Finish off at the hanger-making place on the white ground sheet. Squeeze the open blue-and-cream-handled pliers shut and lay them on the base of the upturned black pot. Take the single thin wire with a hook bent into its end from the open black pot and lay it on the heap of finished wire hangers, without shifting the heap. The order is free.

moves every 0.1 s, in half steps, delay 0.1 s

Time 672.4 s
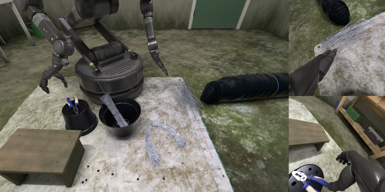C540 R382618406499600500415500447076t515501625i521592626m504592625r488592622l473591609e357527464 L520654498460589479410457492030t555396574i527357597m505346602r483355597l460377585e507547563

L446530495509536519500e538510477
L452536495509536519500e542514468
L457544499507536518500e539516460
L463550500508534516500
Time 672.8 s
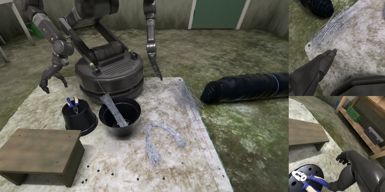C540 R382619406499600500415500447076t515501625i521592626m504592625r488592622l473591609e357527464 L510659498447585493415448508030t555396574i527357597m505346602r483355597l460377585e512549559

L468554499508534516500
L473554497508532516500
L479546498507526514500
L487532499505518509500
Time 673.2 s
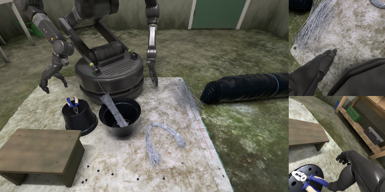C540 R382619406499600500415500447076t515501625i521592625m504592625r488592622l473591609e356527464 L503669499438578510425438523030t555396574i527357597m505346602r483355597l460377585e517554548

hold
hold
hold
hold
hold
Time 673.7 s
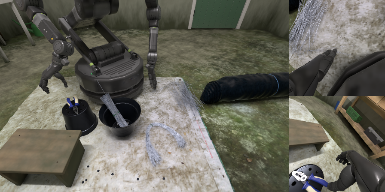C540 R382618406499600500415500447076t515501625i521592626m504592625r488592622l473591609e356527465 L502672499437576517430435528030t555396574i527357597m505346602r483355597l460377585e518555542

L500504500
hold
L500506500
L500506500
L500506500
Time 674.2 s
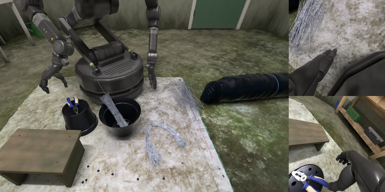C540 R382618406499600500415500447076t515501625i521592625m504592625r488592622l473591609e356527465 L502673499437576516430435528030t555396574i527357597m505346602r483355597l460377585e518555542

L500506500
hold
L500506500
L501506498
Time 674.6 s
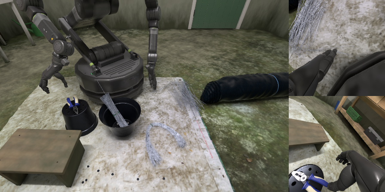C540 R382619406499600500415500447076t515501625i521592626m504592625r488592622l473591609e356527465 L502674499437575516430435528030t555396574i527357597m505346602r483355597l460377585e518556541

L501506498
L500506500
hold
L500506500
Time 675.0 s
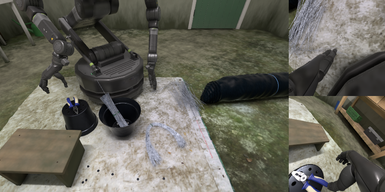C540 R382618406499600500415500447076t515501625i521592625m504592625r488592622l473591609e356527465 L502674499437576517429435528030t555396574i527357597m505346602r483355597l460377585e517556540

hold
L498506499
L498506499
L500506500
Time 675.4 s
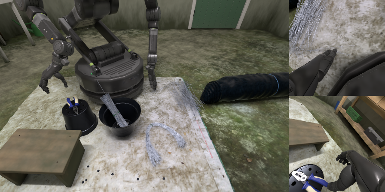C540 R382618406499600500415500447076t515501625i521592626m504592625r488592622l473591609e356527465 L502675499437576516430435528030t555396574i527357597m505346602r483355597l460377585e517556540

L502506501
L500502500
hold
hold
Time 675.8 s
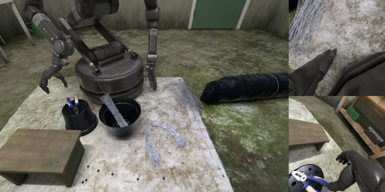C540 R382619406499600500415500447076t515501625i521592625m504592625r488592622l473591609e356527465 L502675499437576516429435528030t555396574i527357597m504347602r483355597l460377585e517556540

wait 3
L501500503
L504498502
L506498496
L508502486
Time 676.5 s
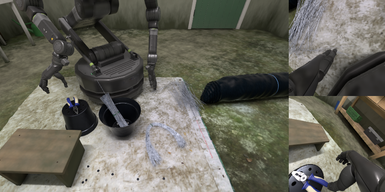C540 R382618406499600500415500447076t515501625i521592625m504592625r488592622l473591609e356527465 L502675499437576517429435528030t555396574i527357597m505347602r483355597l460377585e518556540

L511504479498500499500
L512504477496498498500
L517504475494498498500
L519504471494498498500
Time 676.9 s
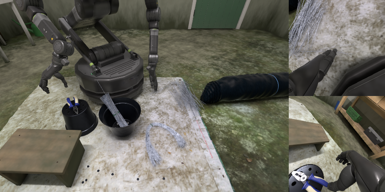C540 R382618406499600500415500447076t515501625i521592625m504592625r488592622l473591609e356527465 L504675496437576515429436528030t555396574i527357597m505347602r483355597l460377585e518557537

L521504470497498497500
L523504471497498497500
L526504470497496497500
L528506470495496496500
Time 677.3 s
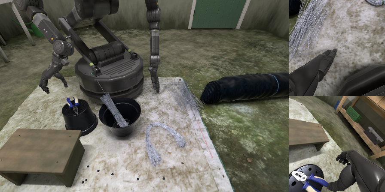C540 R382618406499600500415500447076t515501625i521592626m504592625r488592622l473591609e356527465 L508676491438578512428438529030t555396574i527357597m505347602r483355597l460377585e519557535

L529506473
L529506473495498496500
L528504475497498497500
L526504479497496497500
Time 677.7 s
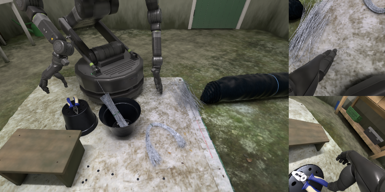C540 R382618406499600500415500447076t515501625i521592626m504592625r488592622l473591609e356527465 L514676485440579509426440529030t555396574i527357597m505347602r483355597l460377585e520558530

L527504481497496497500
L524506484497498497500
L521506485
L519504486499498497500
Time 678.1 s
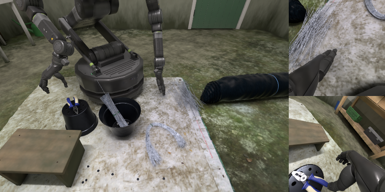C540 R382618406499600500415500447076t515501625i521592625m504592625r488592622l473591609e356527465 L519677481441581506424442529030t555396574i527357597m505347602r483355597l460377585e521558526

L511502494
L505502498
hold
hold
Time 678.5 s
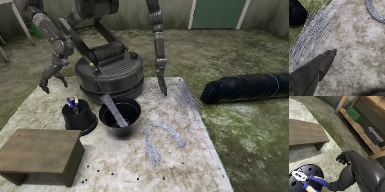C540 R382618406499600500415500447076t515501625i521592626m504592625r488592622l473591609e356527465 L521677480442581505423443529030t555396574i527357597m505347602r483355597l460377585e521558525

hold
hold
hold
hold
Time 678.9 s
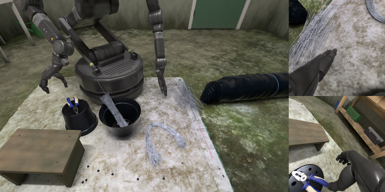C540 R382618406499600500415500447076t515501625i521592626m504592625r488592622l473591609e356527465 L521677480442581505423443529030t555396574i527357597m505347602r483355597l460377585e521558525

L505502498
L510504496
L516504494
L516504492500498500500
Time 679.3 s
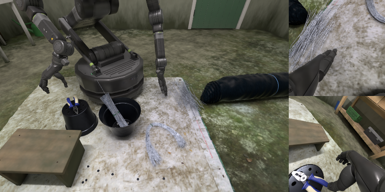C540 R382618406499600500415500447076t515501625i521592626m504592625r488592622l473591609e356527465 L523677479442581505423443529030t555396574i527357597m505347602r483355597l460377585e522558524

L519504491499496497500
L521504491
L524504490499496497500
L524504490499496497500
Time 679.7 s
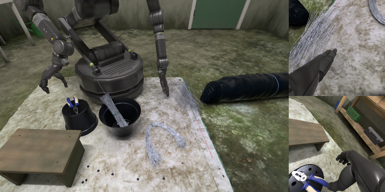C540 R382618406499600500415500447076t515501625i521592626m504592625r488592622l473591609e356527465 L526678478443582503422444528030t555396574i527357597m505347602r483355597l460377585e523558521

L524504490499496497500
L523504492499496497500
L525504491499496497500
L525504493499496497500
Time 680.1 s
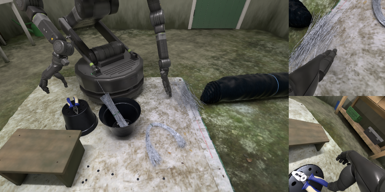C540 R382618406499600500415500447076t515501625i521592626m504592625r488592622l473591609e356527465 L531678476444583501420446526030t555396574i527357597m505347602r483355597l460377585e524558518

L525504493499496497500
L523504497
L521504496499498497500
L519504497499498497500
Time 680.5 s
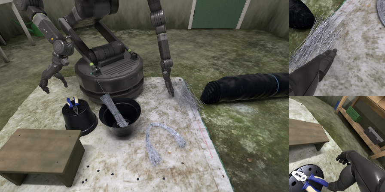C540 R382618406499600500415500447076t515501625i521592626m504592625r488592622l473591609e356527465 L536678475445584499419447524030t555396574i527357597m505347602r483355597l460377585e525557515

L515504495499496497500
L514504497
L510502498
hold
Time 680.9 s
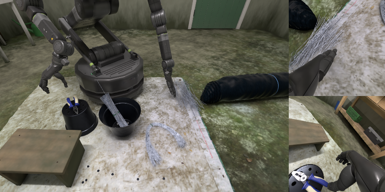C540 R382618406499600500415500447076t515501625i521592626m504592625r488592622l473591609e356527465 L539679474446584497418448523030t555396574i527357597m505347602r483355597l460377585e525557513

L500502500
hold
hold
hold
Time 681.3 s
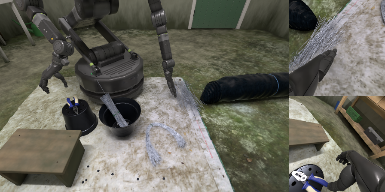C540 R382618406499600500415500447076t515501625i521592626m504592625r488592622l473591609e356527465 L539679474446584497418448523030t555396574i527357597m505347602r483355597l460377585e525557513

hold
hold
L488498502
L476492501
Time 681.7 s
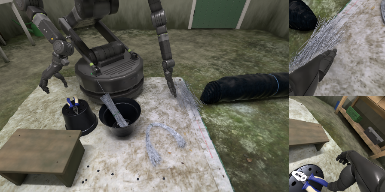C540 R382618406499600500415500447076t515501625i521592626m504592625r488592622l473591609e356527465 L539679474446584498418448523030t555396574i527357597m505347602r483355597l460377585e525557514

L471478503e508498564
L471462501
L472440504
L469420502
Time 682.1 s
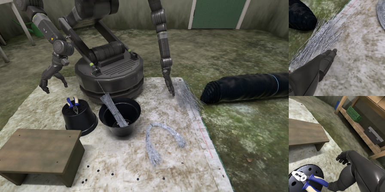C540 R382618406499600500415500447076t515501625i521592626m504592625r488592622l473591609e356527465 L533673474447585498417449523030t555396574i527357597m505347602r483355597l460377585e526556528

L473404502
L478400501
L487402501e524468567
L492410499e528468553
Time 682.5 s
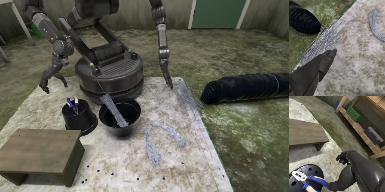C540 R382619406499600500415500447076t515501625i521592626m504592625r488592622l473591609e356527465 L529655475447585497417449523030t555396574i527357597m505347602r483355597l460377585e529551544

L496430498e524474536
L496452498
L496476498
L498492499
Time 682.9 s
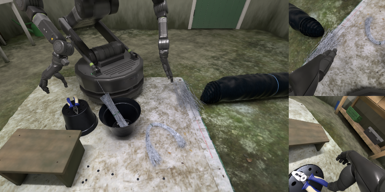C540 R382619406499600500415500447076t515501625i521592626m504592625r488592622l473591609e357527465 L528642475447585497417449523030t555396574i527357597m505347602r483355597l460377585e532548550

hold
hold
hold
hold
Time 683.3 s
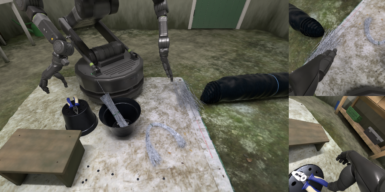C540 R382619406499600500415500447076t515501625i521592626m504592625r488592622l473591609e357527465 L528641475446584498418448523030t555396574i527357597m505347602r483355597l460377585e532547550

hold
hold
hold
hold
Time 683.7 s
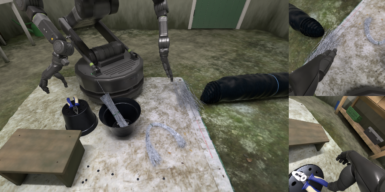C540 R382618406499600500415500447076t515501625i521592626m504592625r488592622l473591609e357527465 L528641475446584498418448523030t555396574i527357597m505347602r483355597l460377585e532547550

hold
hold
hold
hold
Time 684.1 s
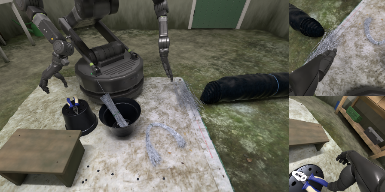C540 R382618406499600500415500447076t515501625i521592626m504592625r488592622l473591609e357527465 L528641475446584498418448523030t555396574i527357597m505347602r483355597l460377585e532547550

done
